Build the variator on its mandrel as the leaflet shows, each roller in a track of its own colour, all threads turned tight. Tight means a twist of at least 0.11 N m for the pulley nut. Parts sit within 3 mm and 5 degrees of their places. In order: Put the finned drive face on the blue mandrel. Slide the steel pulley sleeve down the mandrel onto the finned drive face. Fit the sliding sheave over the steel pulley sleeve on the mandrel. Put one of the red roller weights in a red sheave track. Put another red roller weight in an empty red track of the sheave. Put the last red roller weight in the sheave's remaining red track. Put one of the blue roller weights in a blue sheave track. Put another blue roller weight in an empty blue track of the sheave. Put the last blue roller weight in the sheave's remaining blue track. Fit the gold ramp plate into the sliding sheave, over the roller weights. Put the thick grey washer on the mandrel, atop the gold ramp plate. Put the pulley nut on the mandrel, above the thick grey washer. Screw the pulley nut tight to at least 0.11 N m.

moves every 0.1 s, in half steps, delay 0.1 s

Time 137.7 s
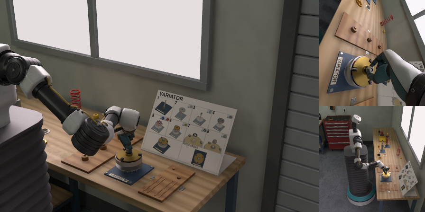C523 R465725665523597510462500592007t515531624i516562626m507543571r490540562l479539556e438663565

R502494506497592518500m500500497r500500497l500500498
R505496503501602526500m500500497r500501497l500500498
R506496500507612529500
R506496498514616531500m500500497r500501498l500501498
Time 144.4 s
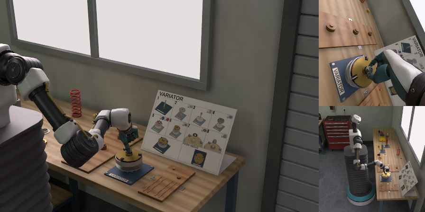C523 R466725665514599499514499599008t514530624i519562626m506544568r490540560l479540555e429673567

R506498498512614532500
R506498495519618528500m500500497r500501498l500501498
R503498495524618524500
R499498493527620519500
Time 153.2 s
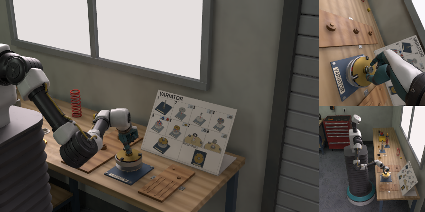C523 R465725665522597504480500598018t515524624i516570626m506544574r490540566l479540559e435667565

R499498498505416488500
R500496497506418492500
R502496499505420496500
R503496497503416497500
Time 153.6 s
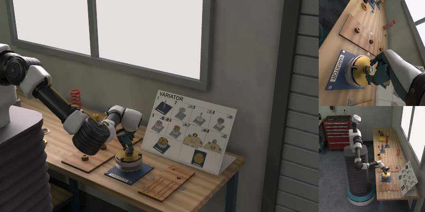C523 R466725664522595520431500573018t515524624i516570626m506544574r490540566l478539560e444658568

R503496500502410499500
R501494502501416502500
R497496503501446502500
R498496501
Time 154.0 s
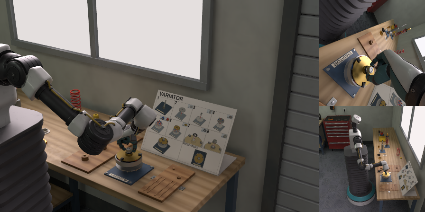C523 R466725665509595530404500529018t515524624i516570626m506544574r490540566l478539560e444667580

hold
hold
Rt500502500i499496499
Rt500505500i499494500
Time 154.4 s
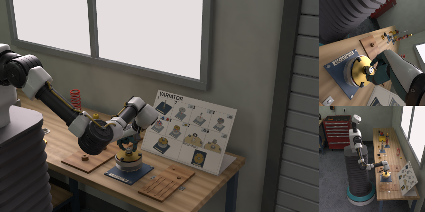C523 R466725664508595530404500528018t515524624i516569626m506544574r490540566l478539560e444667581

R498498501
R498498501500504500500t500504500i500495500
R496498501500536500500t500504500i501493500
R496498501499572498500t500504500i501495500
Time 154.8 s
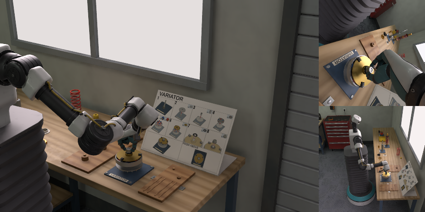C523 R466725665511595529406500535010t515529624i515564626m506544574r490540566l478539560e444665578

R494498502497590500500t499500500i501497499
R495498504497586503500t501507498i501489496m500500499r500501499l501500499
R497498505498582504500t502515495i503481493m500500497r500500497l501500497
R498496507498580507500t504521493i504476491
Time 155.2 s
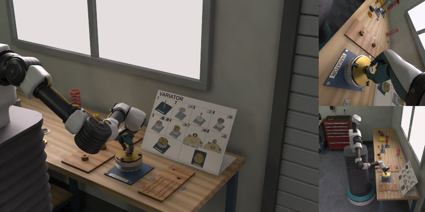C523 R465725664523596516441500581008t515531624i515563626m506544573r490540565l479539559e443659567

R498496507498582510500t503519493m500500497r500500497
R501496507496586514500t503519493m500500497r500500497l501501497
R501496504497592518500t503520493m500500497
R504496505500600524500m500500497r500500497
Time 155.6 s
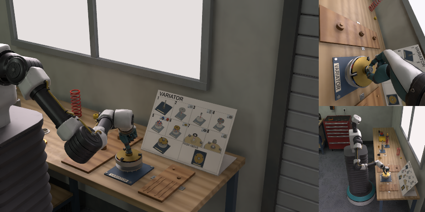C523 R466725665518598502494499600008t515531624i518563626m506544569r490540561l479540555e433669566

R505496503505608527500m500500497r500501497l500500498
R506496500511614530500
R503496497518618530500m500500497r500501497l500500498
R503498495525620526500
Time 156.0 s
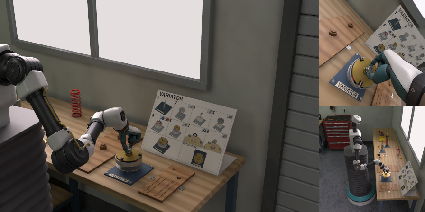C523 R466725665498600502564499577008t516531624i518563626m506544566r490541558l479540553e420682571

R500498494527620519500t503520493m500500497r500501498l500501498
R499498493529620512500
R495498494527622506500
R493498495521624500500t504520493m500501499r500502499l500501499
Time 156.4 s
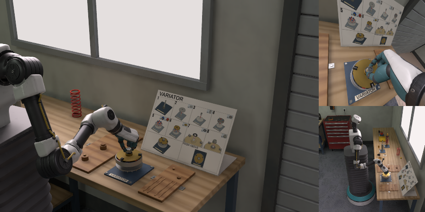C523 R466725664499597524600500505008t516531624i518562626m507544563r490541556l478541551e402694582

R492498499513610497500
R493496501506568498500
R496496501502528499500
hold
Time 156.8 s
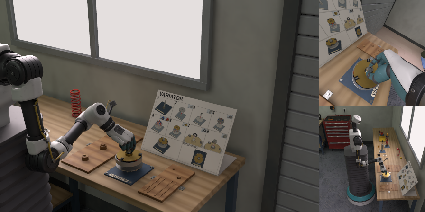C523 R466726664513595527589500455008t517531624i518562626m506545563r490543556l478542550e391699598

hold
Rt503518494i501479492
R500496500500498500500t501508498i500491497
Rt499500500i500501500
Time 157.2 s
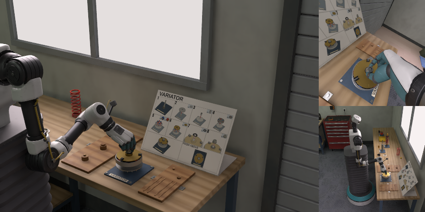C523 R466726664513595527589500455008t517530624i517562626m506545563r490543556l478542550e391699599

R499496498500490500500t499498500i501503500
R502496499496450501500t500496500i501505500
R506496500489406502500t499493500i500507500m500499504r500499502l500500502
R507496505482380500500t499495500i498505500m500498507r500498506l500499503
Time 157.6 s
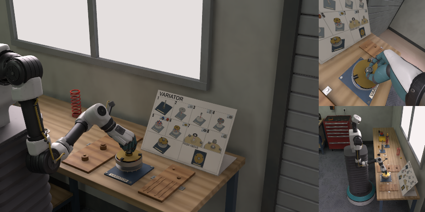C523 R466726664504596526599500484015t517526624i518568626m506545563r490543556l478542551e397696589

R504494507475372495500m500498508r500498504l501498506
R498494510471372488500t499500500m500500506r500497504l500499503
R495494512469372482500m500501505r500498504l501498503
R494496511473376476500i499500499l501499503
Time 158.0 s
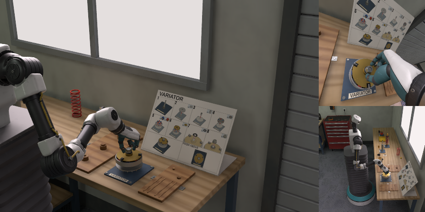C523 R466725664496600506577499564018t516524624i516570626m507543572r490539562l478540556e416685573

R492496507479380470500
R491498502486384469500r500500502
R493498501493390471500r500501501l500500502
R494498500499398474500r500501501
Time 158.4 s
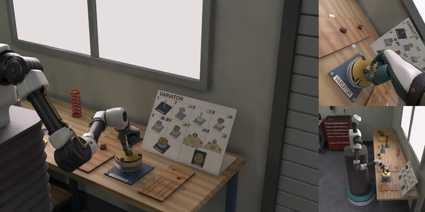C523 R466725665516599499509500600018t515524624i515570625m507544574r490539565l479539558e429673567

R496498498503406479500r500501501
R496498498505414485500
R499498498505418488500
R502496499505420493500
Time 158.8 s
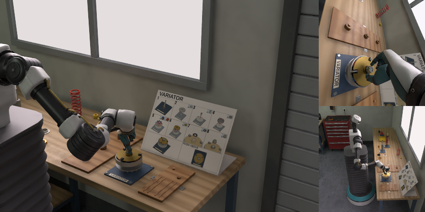C523 R465726664524596513451500587019t515524624i515570625m507544574r490540566l479539560e441660565

R502496499505422496500
R502496499503422497500
R502496499502416499500
R503496500500408500500
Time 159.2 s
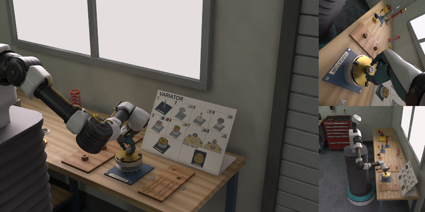C523 R466725664516595527414501550019t515524624i515570625m507544574r490540566l479539560e444662574

R501496502501416502500
R498496501500450503500
hold
R499498498
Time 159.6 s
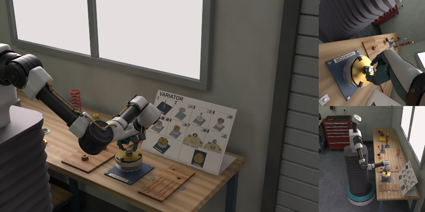C523 R466725665503595531401499514019t515524624i515570625m507544574r490540566l479539560e443670586

R499498498499500498500
hold
Rt500503500i500498500
Rt500505500i500497500
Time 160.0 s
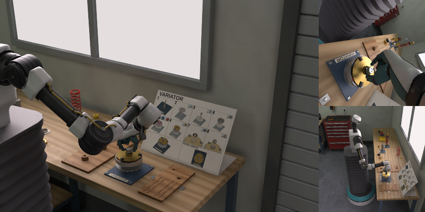C523 R466725664504595531401499514018t515524624i515570625m507544574r490540566l479539560e443670586

R498498501
Rt500504500i500497500
Rt500504500i500497500
Ri500497500
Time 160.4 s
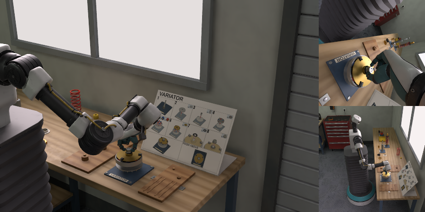C523 R466725664504595531401500514012t515529624i515567625m507544574r490540566l479539560e443670586

Rt500499500i500497500
R496498501500528500500i500497501
R494498502499564498500i500496501
R493498501499588498500i500498500
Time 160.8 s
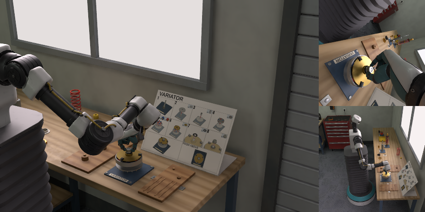C523 R466726665510595529405500533011t515528624i515564626m507544574r490540566l479539560e443667580

R494496502500590500500t500508498i501493497m500500499r500500499l500500499
R495496504500584503500t500509498i501492497m500500498r500500498l500501498
R497496505500580503500t500511498i501490497m500500497r500500497l500500497
R497496508497580505500t501510498i501488497m500500497r500500497
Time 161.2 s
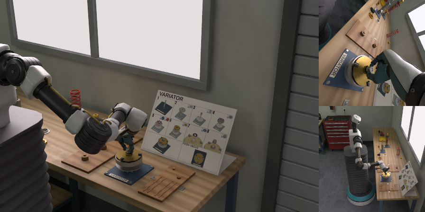C523 R466726664523596517439500579009t515531624i515565626m507544572r491540564l479539558e443658567

R498496510497582508500t501510497i502486496m500500497r500500497l501500498
R499496508496584514500t501511497m500500497r500500497l501501498
R502496506497590518500t501512497m500500497l501501498
R505496506500600524500t501513497i502486496m500500497r499500497l500501498
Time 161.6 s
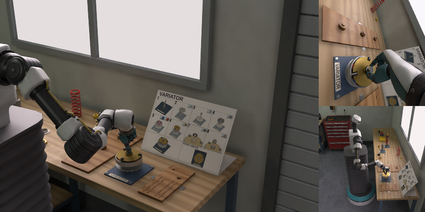C523 R465726665519598502491500600009t515530624i516564626m507544569r491540561l479540555e433669566

R507496505505608527500m500500497l500500498
R507496502511616530500t501514496m500500497r500501497l500500498
R506496498518618530500i502485495m500500497r500501498l500501498
R506498495524622527500m500500497
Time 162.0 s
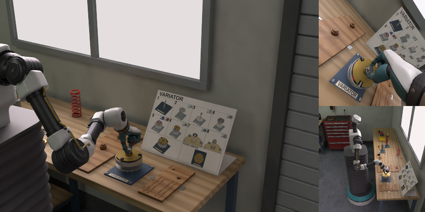C523 R466725665499600502562499579008t515531624i516563626m507544565r490541558l479540553e421681571

R502498493528624520500t501517495i502483494m500501498r500501499l500501499
R499498493529628512500t502519494i503481493l500501499
R496498493527628506500t501521492i503479492r500501499
R493498495521628500500r499501499
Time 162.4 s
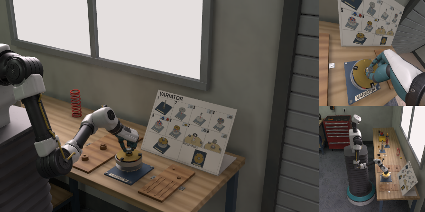C523 R466726664499597524600500505008t516531624i516563625m507545563r490542557l478542551e402694583

R492498497513610497500r499501499
R493496498507566496500
R496496498502526499500
hold
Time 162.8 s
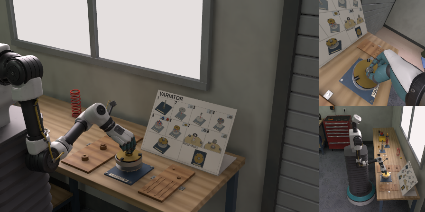C523 R466726665514595527589500455008t516531624i515563625m507545563r490543556l478542551e391699598

hold
Rt501518495i503482494
R499496498500496500500t500508498i501492498
Rt500499500i500501500
R499496498499490498500t500497500i500503500
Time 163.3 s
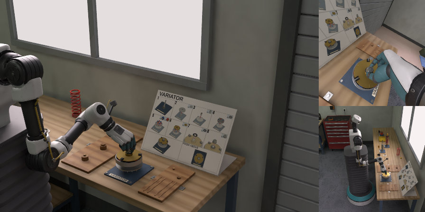C523 R466726665513595527589500455009t516531624i515563626m507545563r490543556l478542551e391699599

R503496497494456500500t500495500i500504500
R506496500490416501500t500494500i500505500m500498503r500500503l501498502
R507496502486392502500t499495500m500499506r500499504l500499502
R504494505480386499500r500498507l501498506
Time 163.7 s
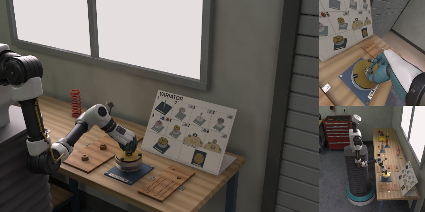C523 R466726664503597526599499489016t516525624i515568626m507544564r490542557l478541552e400695584

R501494507475384493500t499499500m499500506l500500504
R498494510473386487500m499500506r500500504l500499502
R495496512473388481500r500500502l500500502
R494496511477388477500r500500502
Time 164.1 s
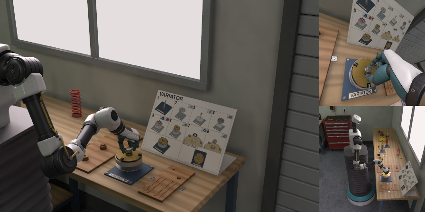C523 R466726664496600507579499561019t515523624i515570626m506543572r490541563l478540556e417684572

R492496507482388473500r500500502
R493496504488388471500m500500501r500500502l501500501
R493496501495392470500
R493498498500398473500l500500501
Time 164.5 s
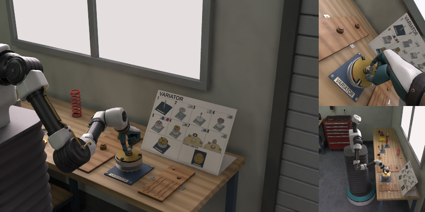C523 R466726665513599498516500599019t515523624i515570626m506543574r490541566l479540558e429673567

R495498497503404479500l500499501
R497498497505412485500
R499496498506418489500
R502496499505420493500
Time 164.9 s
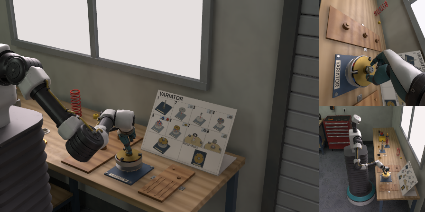C523 R465726664524596512455500589019t515523624i515570626m506543574r490541566l478539560e441660565

R502496499502420496500
R501496502503424497500
R498494501503448500500
hold
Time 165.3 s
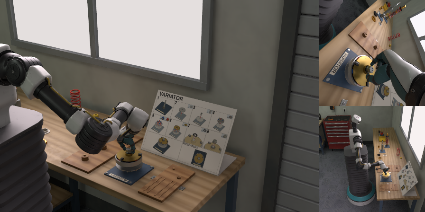C523 R466726664518595526417500556019t515523624i515570626m506543574r490541566l478539560e444661573

hold
hold
R498498501
Rt500505500i500494500
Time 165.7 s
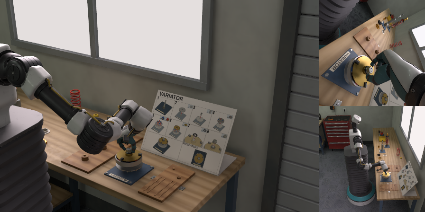C523 R466725664516595527414500551019t515523624i515570626m506543574r490541566l478539560e444662573

hold
R498498501500498500500t500505500i500494500
Rt500504500i500494500
R498498501500516500500t500504500i500494500
